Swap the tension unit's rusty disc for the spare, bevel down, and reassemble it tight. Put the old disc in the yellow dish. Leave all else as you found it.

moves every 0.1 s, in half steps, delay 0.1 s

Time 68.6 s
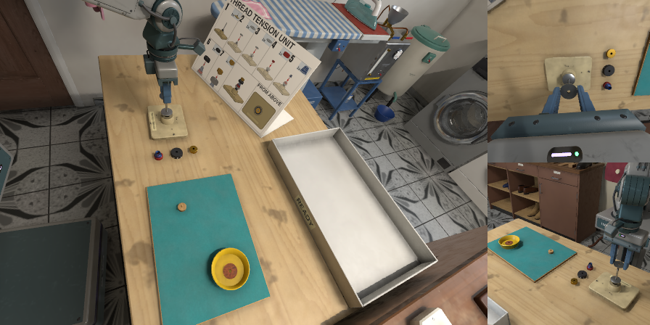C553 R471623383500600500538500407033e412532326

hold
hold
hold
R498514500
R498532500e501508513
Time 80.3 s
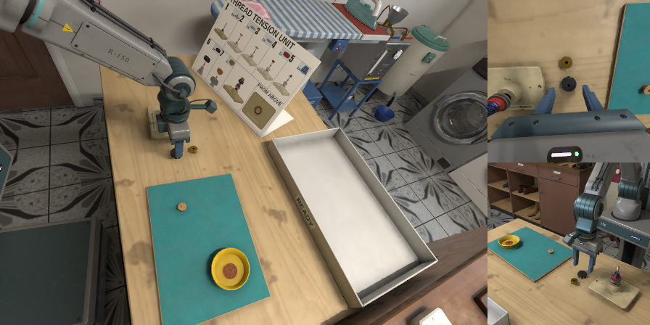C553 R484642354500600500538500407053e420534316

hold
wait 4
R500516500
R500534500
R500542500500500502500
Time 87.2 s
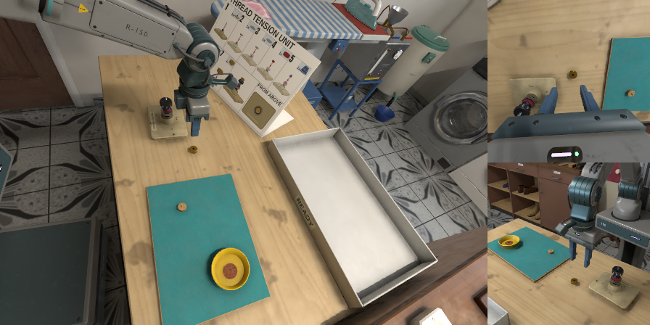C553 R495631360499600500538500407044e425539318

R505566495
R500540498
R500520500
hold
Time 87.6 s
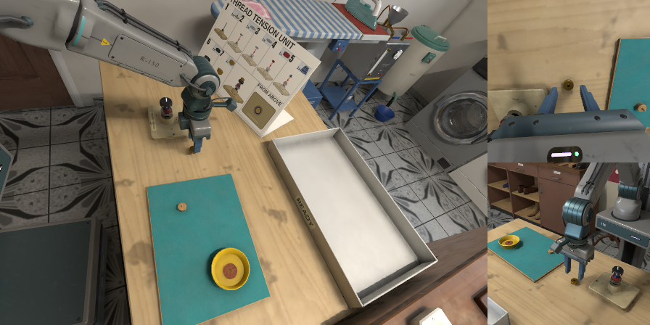C553 R496642359500600500538500407044e428542319

hold
hold
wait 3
R500516500
R498532502
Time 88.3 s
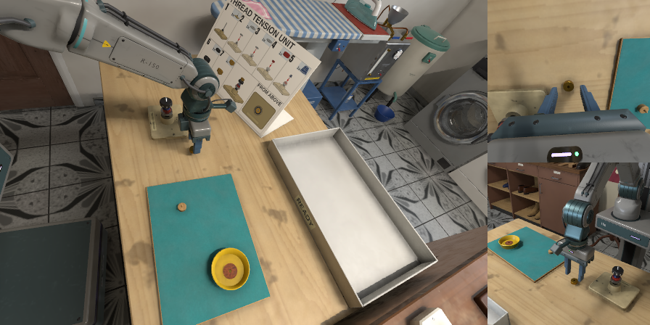C553 R496643359500600500538500407044e428543319

R498542502
R498534502
R500520500
hold
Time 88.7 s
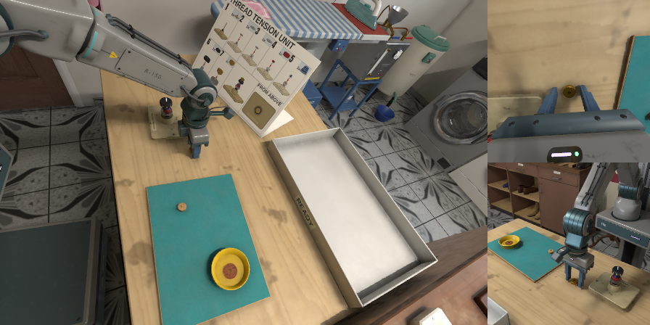C553 R496650359500600500538500407044e430545321

hold
hold
R500500500500500500469
hold
hold
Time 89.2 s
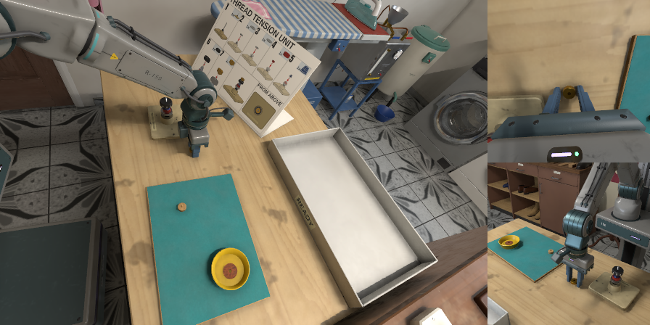C553 R496650359500600500538500407024e430546321

hold
R500488498500484500500
R500466498500456500500
R500444500500430500500
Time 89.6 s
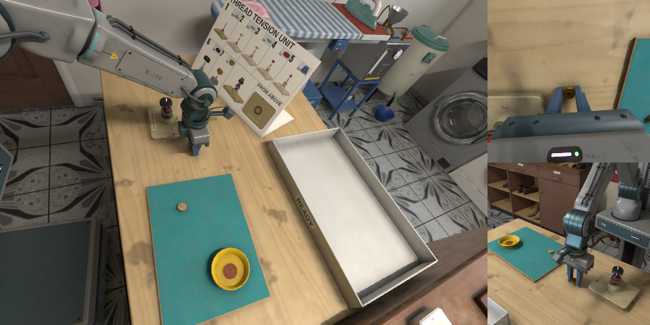C553 R496648359500600500549500413024e430544319

R500432500498414500500
R500428500498404500500
R498426500500398500500
R493428505500392502500
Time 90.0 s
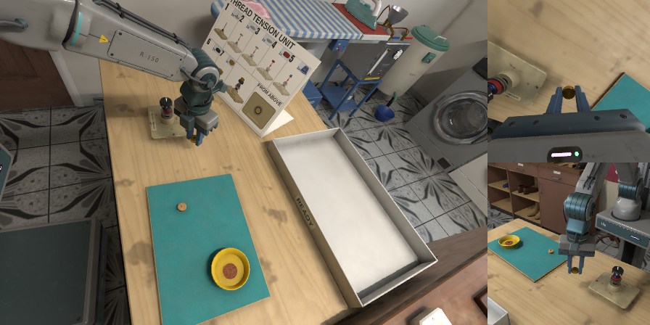C553 R496632359500600500595500469024e428539313

R489432512500384502500
R483442519498380500500
R476450523498380500500
R469458530500380500500
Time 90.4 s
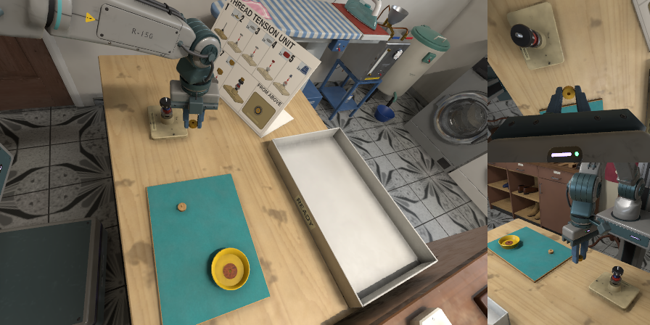C553 R493621362500600500592500539024e427536308

R463468537500380502500
R460476538498380502500
R457480544498380500500
R454484547500380500500
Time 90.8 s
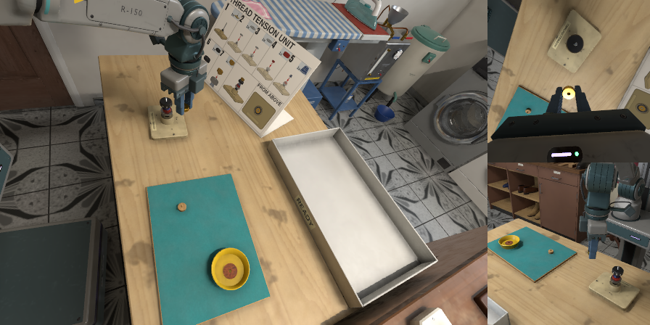C553 R485616370500600500533500595024e427535306

R452486547500380502500
R455488545500382502500
R455488543500386502500
R463494537500402502500
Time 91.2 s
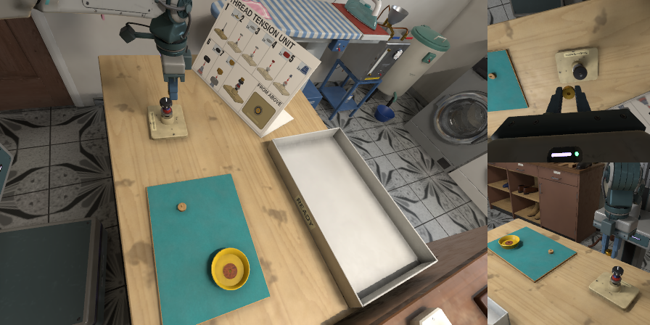C553 R476613379500600500453500588024e427536306

R471506528500426500500
R481514518500454500500
hold
R498502502500494500500
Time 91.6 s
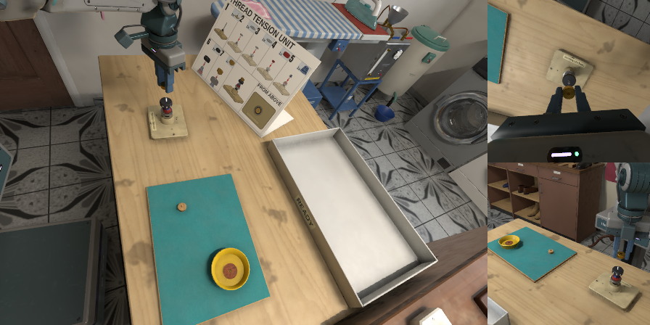C553 R471614383500600500424500565024e429538307

hold
hold
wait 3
R500518500
R502536500
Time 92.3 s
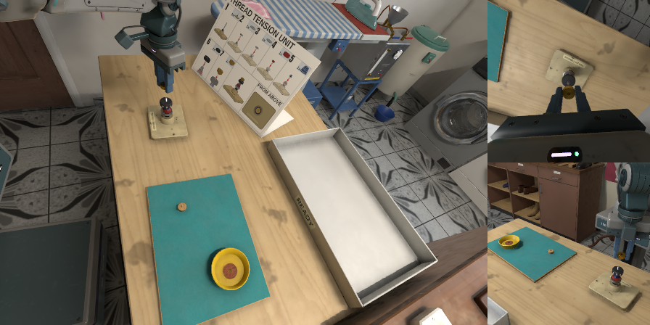C553 R471615383500600500424500565024e429538307

R502540498
R502530500
R500520500
R500516500
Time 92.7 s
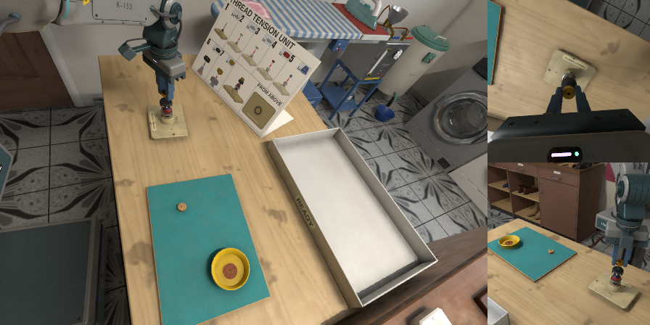C553 R472622383500600500424500565024e431540308

hold
hold
hold
hold
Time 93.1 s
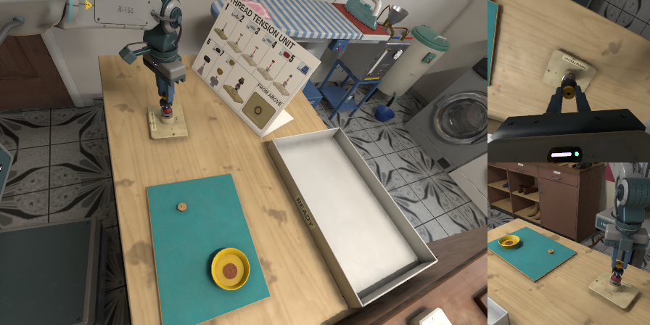C553 R472623383500600500424500565024e431540308

R500504500
R500508500
R500508500
R500506500500508500500
R500502500500548500500
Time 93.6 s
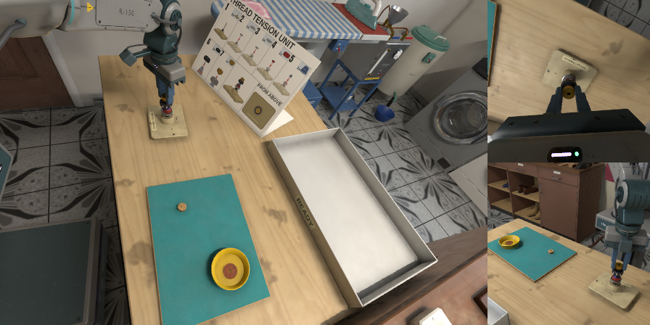C553 R472625383499600500427499568024e431540308

R500500500500592498500
R500500500500620498500
R500500500500626498500
R502500500500626498500
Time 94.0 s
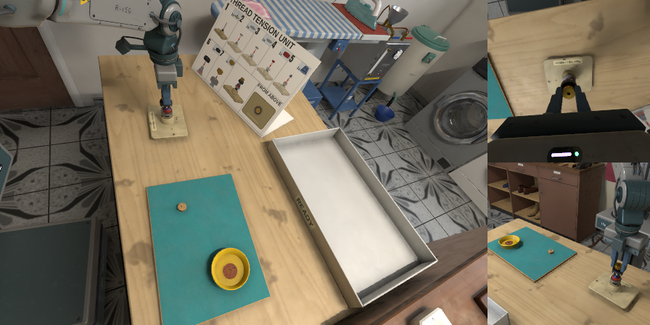C553 R472625383500600500489500599024e427538312

R502500500502626498500
R502500500502626498500
R502500500502626498500
R500500500500624498500
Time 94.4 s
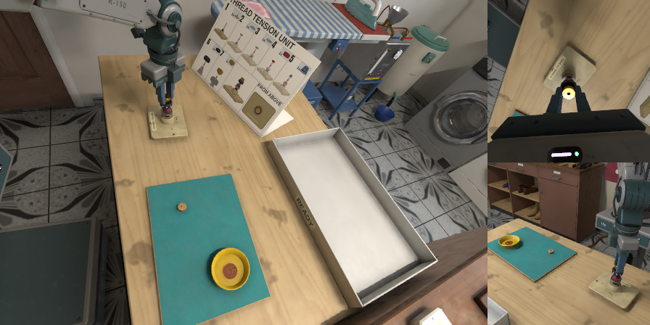C553 R472625383499600500569500573024e422535316

R500500500500624498500
R500500500500626498500
R500500500502626498500
R502500500503626497500
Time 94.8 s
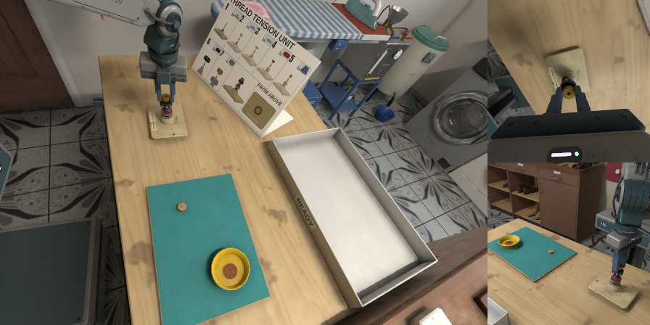C553 R472625383499600500600501494024e417534321

R502500500501626496500
R500500500500626498500
R500500500500626498500
R500500500500626498500
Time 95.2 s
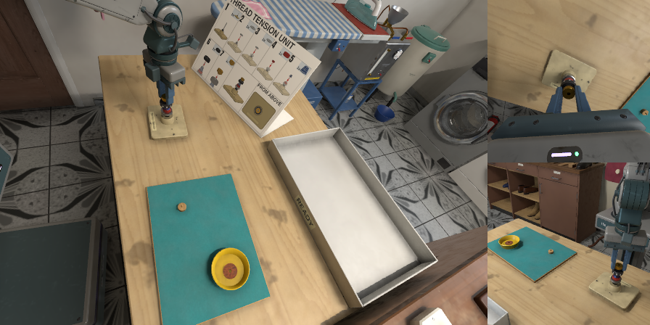C553 R472625383500600500560500420024e413533325

R500500500500626498500
R500500500500624498500
R500500500502624498500
R500500500502626498500
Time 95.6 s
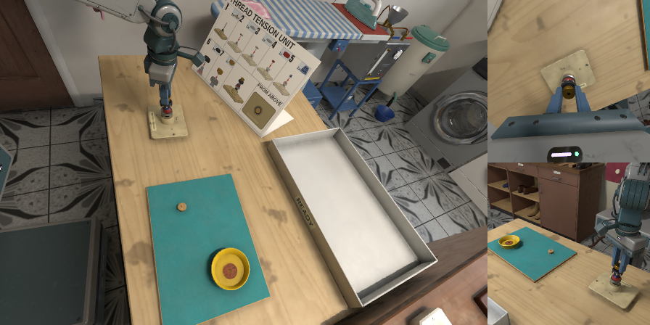C553 R472625383500600500478500403024e408533330

R500500500502626498500
R500500502502626498500
R500500502502626498500
R500500502502626498500
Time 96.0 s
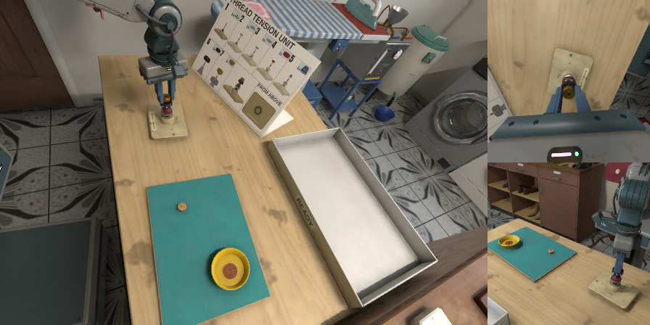C553 R472625383500600499411500455024e404534335

R500500502502626498500
R502500502502626498500
R502500502502626498500e477512530
R502500502502626498500
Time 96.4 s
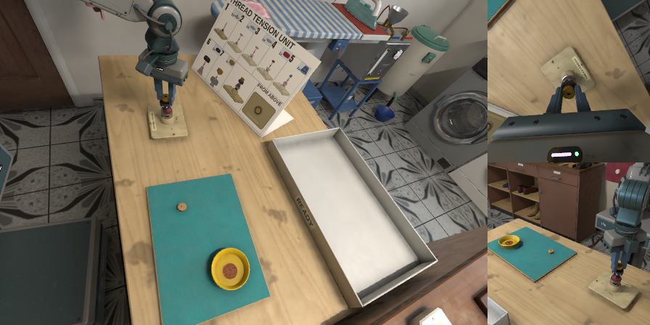C553 R472625383500600499408500540024e400536340

R502500502502618498500
R502500502502576498500
R502500502500532498500
hold
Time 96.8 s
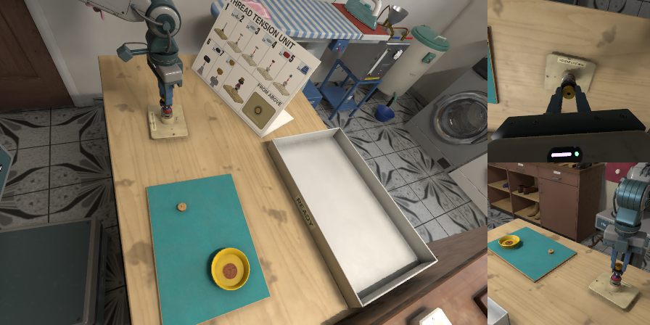C553 R472625383500600500444500583024e397538344

hold
R500500500
hold
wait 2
R500500500500500500510
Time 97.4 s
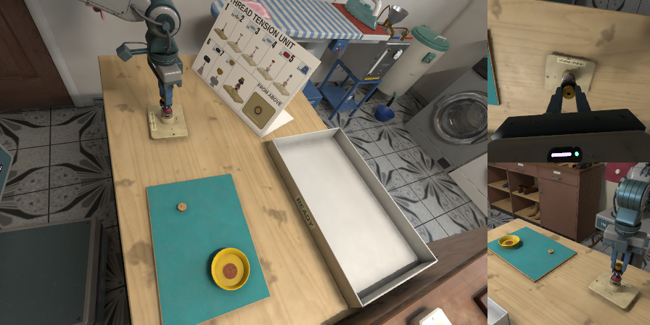C553 R472625383500600500444500583024e397537344

R500500500500500500508
hold
hold
R500500500500498500500
R500500500500460500500
